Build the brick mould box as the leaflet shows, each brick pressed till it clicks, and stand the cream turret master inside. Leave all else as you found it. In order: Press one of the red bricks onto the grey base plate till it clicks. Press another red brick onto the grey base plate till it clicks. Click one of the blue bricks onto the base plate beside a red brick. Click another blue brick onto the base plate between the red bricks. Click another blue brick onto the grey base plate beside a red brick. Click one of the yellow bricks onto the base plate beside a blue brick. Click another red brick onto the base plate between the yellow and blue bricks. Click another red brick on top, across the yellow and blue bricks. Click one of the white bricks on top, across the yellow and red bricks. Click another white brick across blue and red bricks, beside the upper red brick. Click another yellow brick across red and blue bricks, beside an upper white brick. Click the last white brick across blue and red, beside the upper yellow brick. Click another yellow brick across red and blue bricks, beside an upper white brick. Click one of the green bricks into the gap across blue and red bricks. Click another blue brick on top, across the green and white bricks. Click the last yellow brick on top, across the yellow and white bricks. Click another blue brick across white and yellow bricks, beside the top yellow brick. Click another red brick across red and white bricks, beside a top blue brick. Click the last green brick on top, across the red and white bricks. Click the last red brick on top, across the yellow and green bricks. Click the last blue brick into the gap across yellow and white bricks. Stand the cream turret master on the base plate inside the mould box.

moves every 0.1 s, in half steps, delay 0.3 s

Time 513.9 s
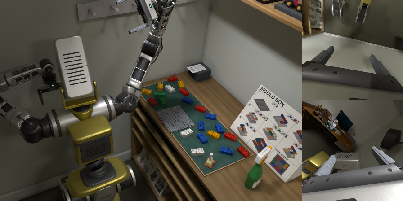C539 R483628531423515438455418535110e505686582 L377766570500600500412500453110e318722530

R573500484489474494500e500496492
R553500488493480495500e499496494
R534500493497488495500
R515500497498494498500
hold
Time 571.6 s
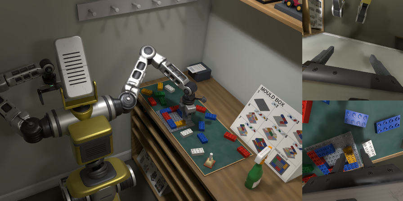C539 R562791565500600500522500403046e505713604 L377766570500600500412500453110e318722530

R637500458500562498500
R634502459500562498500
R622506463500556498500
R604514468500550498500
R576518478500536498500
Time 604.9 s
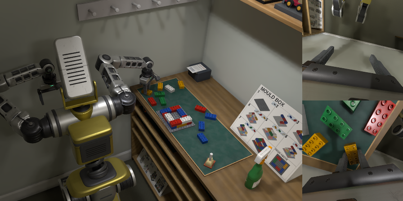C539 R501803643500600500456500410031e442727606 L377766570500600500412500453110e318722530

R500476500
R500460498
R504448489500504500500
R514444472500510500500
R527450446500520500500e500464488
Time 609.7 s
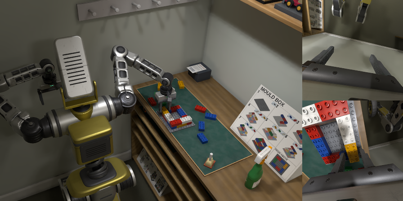C539 R528792591500600500409500459046e461714609 L377766570500600500412500453110e318722530

R522500627500484500500
R522502635500482500500
R523502639500482500500
R523504639502484500500
R522518627502484500500
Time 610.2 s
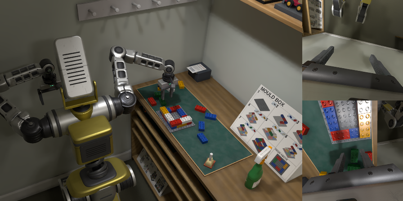C539 R532787617500600500414500448046e463718611 L377766570500600500412500453110e318722530

R519532610502486500500
R513538580502490500500
R508536551502494498500
R506524524
hold
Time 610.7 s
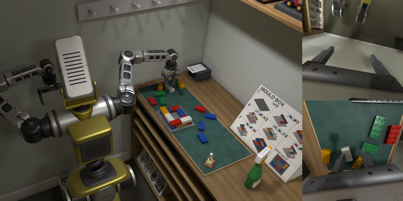C539 R537791649500600499423499436046e476727615 L377766570500600500412500453110e318722530

R502500500502500500500
hold
R500502500
R500514500
R500528502
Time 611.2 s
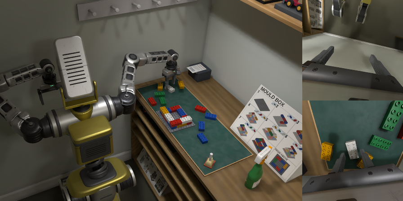C539 R538795654500600500424500435046e478730615 L377766570500600500412500453110e318722530

R502534502
R500532500
R500522498
R500512498
hold
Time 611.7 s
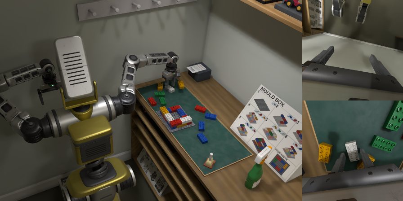C539 R538801654500600500424500435046e478733615 L377766570500600500412500453110e318722530

R500502500
hold
hold
R500500500500500500460
R500500500500500500460
R500500500500500500460
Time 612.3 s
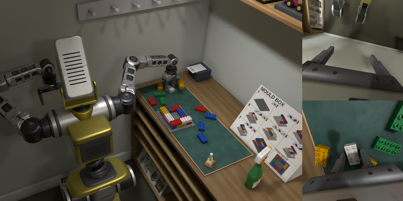C539 R538803654500600500424500435046e479734616 L377766570500600500412500453110e318722530

R500500500500500500490
R500498500500500500490
R500492500500500500490
R500482500
R500468500
R501454496500496500500
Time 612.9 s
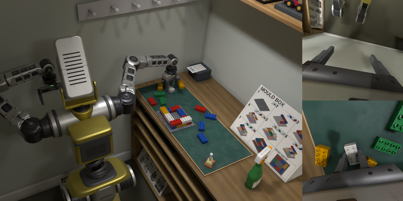C539 R538803654500600500424500435031e478733616 L377766570500600500412500453110e318722530

R500444482500486500500e489456492
R498442461500474500500
R497450432500456500500
R498464406498440500500
R498480387498426500500
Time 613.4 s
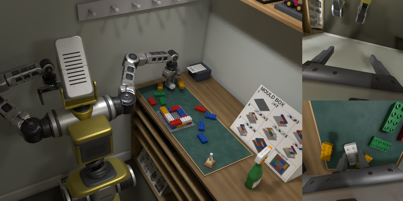C539 R538792651500600500429500430031e476725614 L377766570500600500412500453110e318722530

R498492379498420500500
R498500375498416500500
R498504375498418500500
R498512387498426500500
R499518404498436500500e521458478
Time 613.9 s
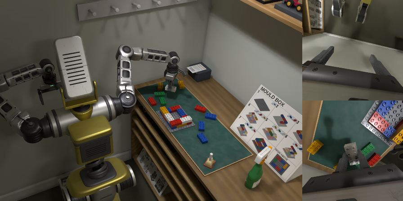C539 R538785624500600501482501402031e469710609 L377766570500600500412500453110e318722530

R499520433498454500500
R498516459498470500500
R500508482
R501502494500496500500
hold
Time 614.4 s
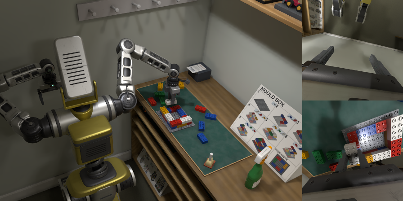C539 R537789599500600500537500407031e473701604 L378766569500600500412500453110e318722530

hold
R500508502
R500514500
R500518500
R500516500
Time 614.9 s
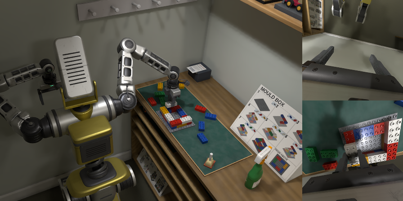C539 R537789598500600500541500409031e473701604 L377766570500600500412500453110e318722530

R500516500
R500516500
R500516500
R500514500
R498516500
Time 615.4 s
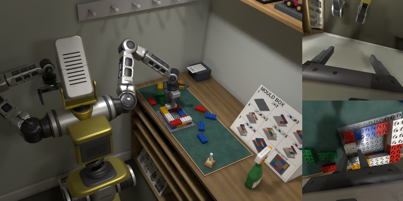C539 R537794598500600500541500409031e475702605 L377766570500600500412500453110e318722530

R498520498
R496528497500500502500
R496532497
R496522497
R500506500
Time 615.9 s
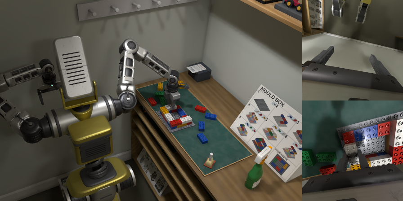C539 R537796598501600501541500409031e476703605 L377766569500600500412500453110e318722530

R500500500500500502500
hold
hold
hold
R498500500
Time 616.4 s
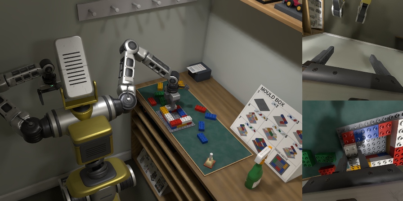C539 R537797598500600501541501409031e477703605 L377766570500600500412500453110e318722530

R498502502
R498504502
R498506502
hold
R496504499500500500500
R498504498
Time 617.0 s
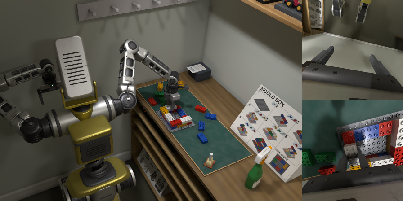C539 R537797598500600500541500409031e476703605 L377766570500600500412500453110e318722530

hold
R500504498
R502504500
hold
R502504502
R500504502
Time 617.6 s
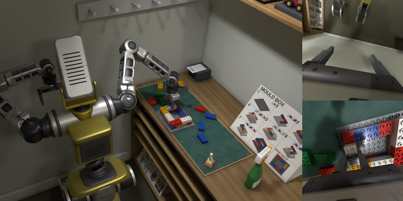C539 R537797598501600501541500409031e476703605 L377766570500600500412500453110e318722530

R500506500
R498514500
R498522498500500502500
R496528497
R496526497
R498518498
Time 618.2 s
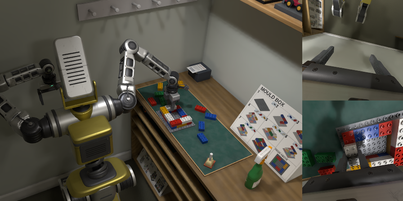C539 R537798598500600501541500409031e477704605 L377766569500600500412500453110e318722530

R498506500
R500504500
hold
R500502500500500500500
hold
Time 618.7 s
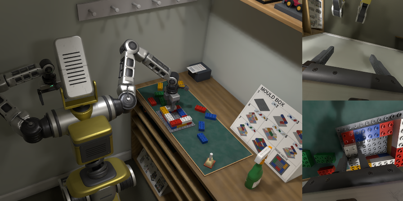C539 R537798598500600501541500409031e477704605 L377766569500600500412500453110e318722530

hold
R500502500500500500510
R500502500500500500509
R500502500
hold
R500498500
R500482500
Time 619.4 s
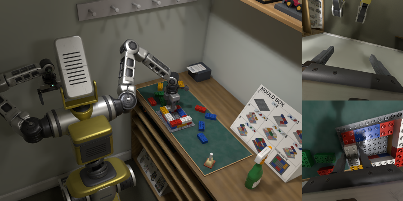C539 R537798598500600501541501409040e477704605 L377766570500600500412500453110e318722530

R500464502
R501446506500504500500
R504440513498510502500
R512458533497526504500
R519484557498546508500
R526498583498564510500
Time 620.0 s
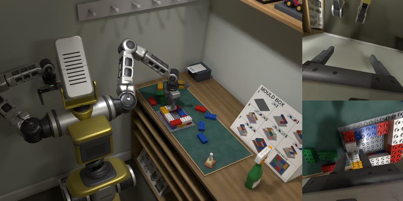C539 R537790599500600501539500408040e472701604 L377766570500600500412500453110e318722530

R531502602500578512500
R533502611502586513500
R535502611504588511500
R535500611506588511500
R535500613508588510500
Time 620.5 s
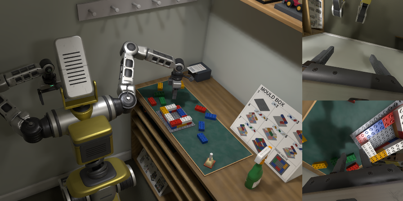C539 R543786619492600501487500401040e480712610 L377766570500600500412500453110e318722530

R535500613511588508500
R533504611513588509500
R533518602513580507500
R529534589512570502500
R522540565510552502500
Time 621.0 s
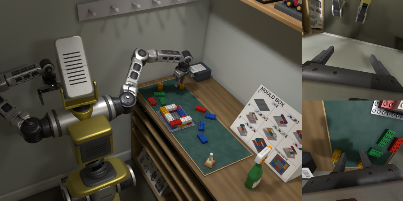C539 R552786648489598514420500440040e494722611 L377766570500600500412500453110e318722530

R512534541508532502500
R508520520504516499500
hold
hold
R500500500
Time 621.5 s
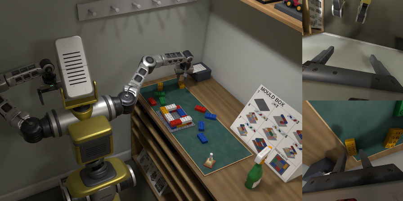C539 R557794666495597525401499484040e501732611 L378766570500600500412500453110e318722530

R500504500500500500506
R500516500
R500528500
R500532500
R500530500
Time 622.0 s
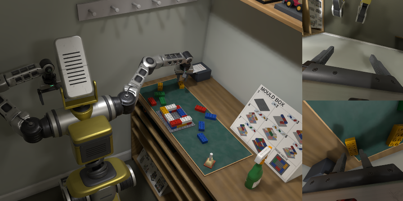C539 R558796666496597526401500485046e501733611 L377766570500600500412500453110e318722530

R500522500
R500512500
hold
R500502500
hold
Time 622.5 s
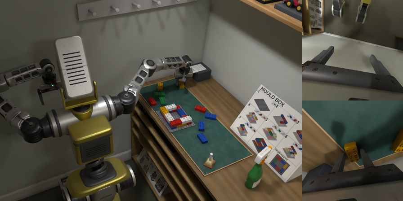C539 R558802666496597526401500485046e501736611 L377766570500600500412500453110e318722530

hold
R500500500500498500460
R500500500500498500460
R500500498500500500469
hold
R500498500
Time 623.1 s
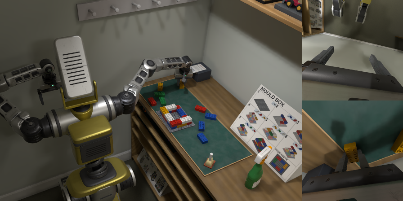C539 R558802666496597526401500484031e502736611 L377766570500600500412500453110e318722530

R500492502
R500482500
R500464498
R500450492
R500440471500498500500
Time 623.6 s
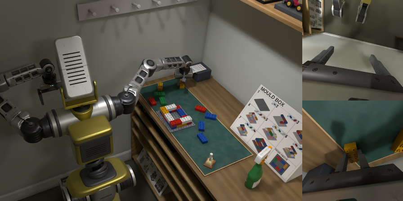C539 R558801666496597526401500485031e501735611 L377766570500600500412500453110e318722530

R499438445500494500500
R498448410500490500500
R497464383500488500500
R497480369498488502500e474444487
R497492363498486502500
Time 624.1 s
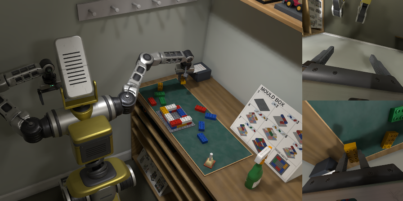C539 R558786654495596526402501481031e495723611 L377766570500600500412500453110e318722530

R497500359498486500500
R497502359498486500500
R497504359498486500500
R497508361498486502500
R499516371498488502500
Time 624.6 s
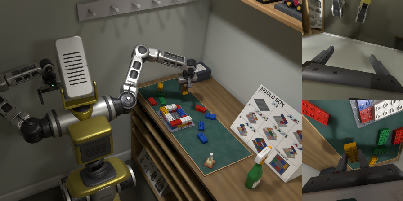C539 R557783618492596525405501469031e491711607 L377766570500600500412500453110e318722530

R499524390498490500500
R500526420498492500500
R500520451
R500510478500498500500
hold
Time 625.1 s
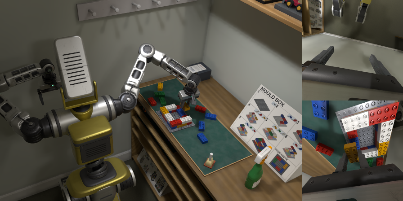C539 R556787588490597524408500460031e501708603 L377766570500600500412500453110e318722530

R500500498
hold
R500502500
R500508502
R500514500
R500516500
R500516500
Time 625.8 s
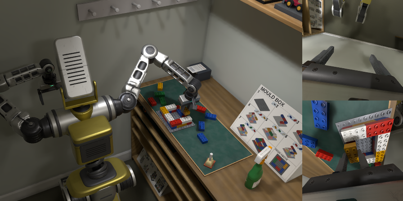C539 R556789585489597524409500459031e503709602 L377766570500600500412500453110e318722530

R500516500
R500516498
R500514498
R500514500
R500516498498500500500
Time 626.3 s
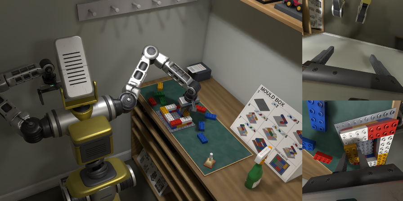C539 R556793585489597524409500459031e504710602 L377766570500600500412500453110e318722530

R498520498
R498528498498500502500
R496528497496500501500
R498516498
R500504500500500502500
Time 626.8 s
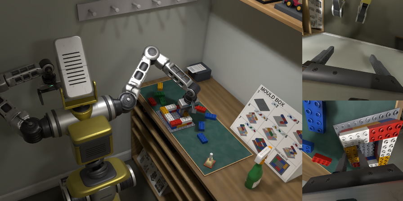C539 R556796585490596524409501459031e505711602 L377766569500600500412500453110e318722530

R500500500
hold
R500500500500500500500
hold
R500500500500500500515
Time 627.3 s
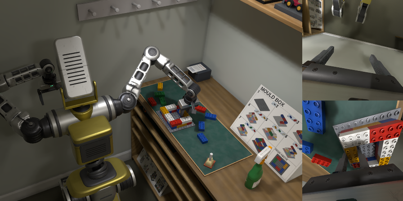C539 R556796585490597524409500459031e505711602 L377766570500600500412500453110e318722530

hold
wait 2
R500498500
R500484500
R500468502
R489458512496502499500
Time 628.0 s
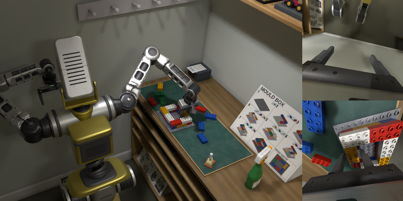C539 R556796585490597524409500459046e505711602 L377766570500600500412500453110e318722530

R476458526494504499500
R456474548491508496500
R440490568485512495500
R424498587481516494500
R414504593479516494500
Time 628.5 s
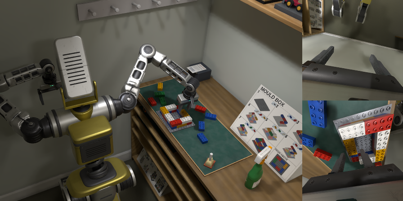C539 R553787588491597521408500461046e493708605 L377766570500600500412500453110e318722530

R417518588481516494500
R430532576485514495500
R453538554490510498500
R471534533494506499500
R487520516
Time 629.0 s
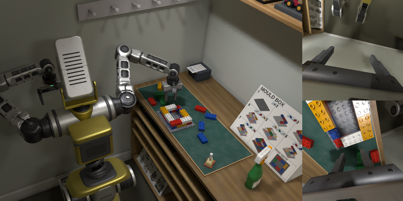C539 R532789611499600504403500474046e461717610 L377766570500600500412500453110e318722530

hold
R500500500500500502500
hold
R502498500500500500500
R502500500
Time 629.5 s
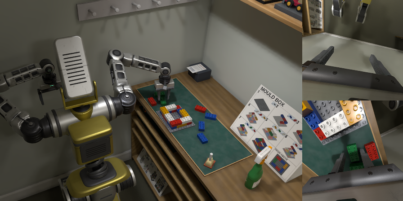C539 R526795617500600500403500478046e457721611 L377766570500600500412500453110e318722530

R500514500
R500528500
R500532500
R500530500
R500522500
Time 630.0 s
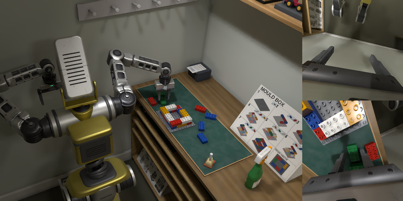C539 R527797617500600500403500478046e458723611 L377766570500600500412500453110e318722530

R500514500
hold
hold
hold
R500500500500502500460
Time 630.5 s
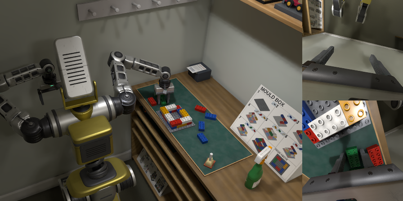C539 R527803617500600500403500478046e458725612 L377766570500600500412500453110e318722530

R500500500500502500460
R500500500500500500465
hold
R500496500
R500488500
R500474500
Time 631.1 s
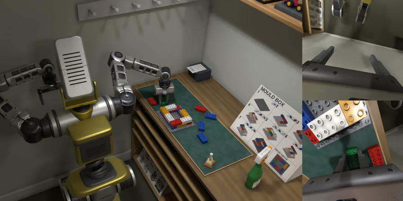C539 R527803617500600500402500478031e458725612 L377766570500600500412500453110e318722530

R502458498
R513446488500496500500e508464491
R529442475500492500500
R552450455500488500500
R574466435500482500500
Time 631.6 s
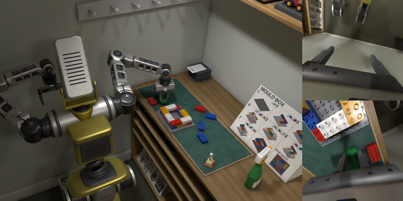C539 R528795616500600500403500477031e458721611 L377766570500600500412500453110e318722530

R583484429500480500500
R578500434500482500500
R559510449498486500500
R535516468498492500500
R517512485500496498500
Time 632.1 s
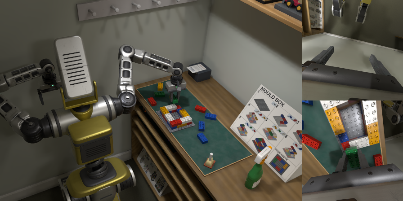C539 R546787601500600501407500463031e477714611 L378766570500600500412500453110e318722530

hold
hold
hold
hold
R500508502
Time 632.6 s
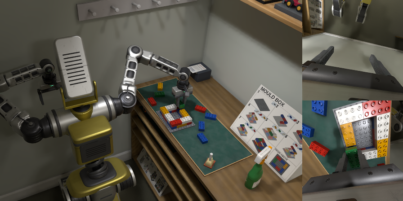C539 R551789596500600500409500459031e483715610 L377766570500600500412500453110e318722530

R502516502
R502518500
R500516498
R498516498
R500516498
R500514500
